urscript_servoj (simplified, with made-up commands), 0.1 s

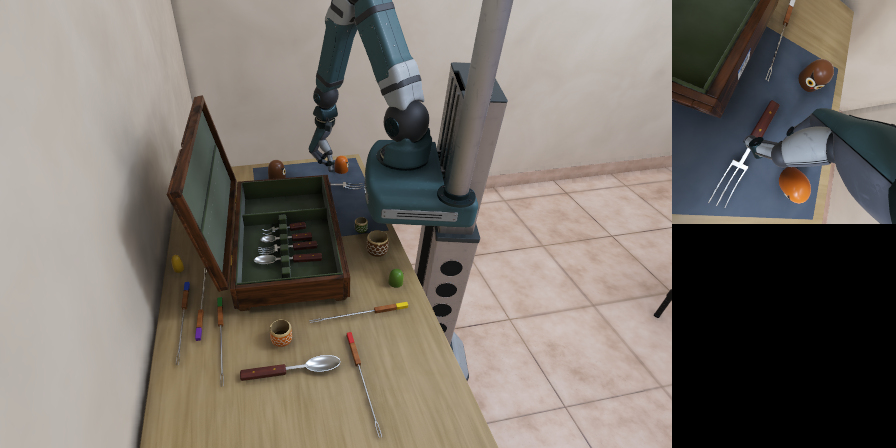R joints 45 25 137 13 -36, 269 -224 70, -55 5 -83, 82 -16 -55, 0, tips 64 35 115, 21 42 117, 5 40 64. Torso joints 699. Base. Camera 163 1047 842, 6 -78 -63, -100 -7 0
servoj([0.7922, 0.4446, 2.3854, 0.2338, -0.6336])
rq_move(255)
set_thumb([0.064, 0.035, 0.115])
set_index([0.021, 0.042, 0.117])
set_middle([0.005, 0.040, 0.064])
set_torso([0.699])
set_base([0.000, 0.000, 0.0000])

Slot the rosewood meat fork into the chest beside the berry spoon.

servoj([0.8119, 0.4684, 2.3803, 0.2030, -0.6097])
set_middle([0.005, 0.040, 0.063])
set_base([0.000, 0.000, 0.0002])
